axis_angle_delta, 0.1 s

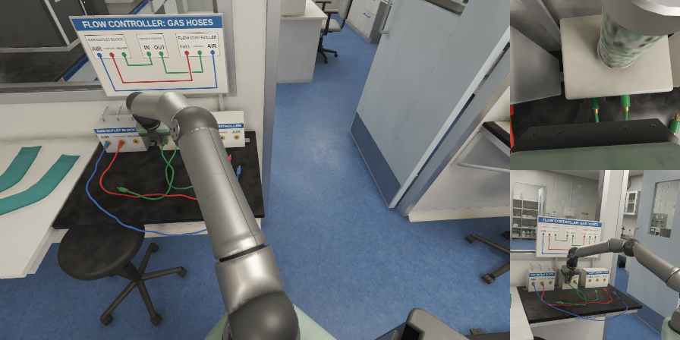R 752 -267 63, 24 -26 -94, -73 -68 1, 13. Base. Camera -16 88 676, 45 -54 -71, -77 -64 0

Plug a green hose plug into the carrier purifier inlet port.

position: -0.2 0.2 0.1; rotation: -0.57 -0.82 0.03 0.6; gripper: 0.0
base: 0.0 0.0 0.0
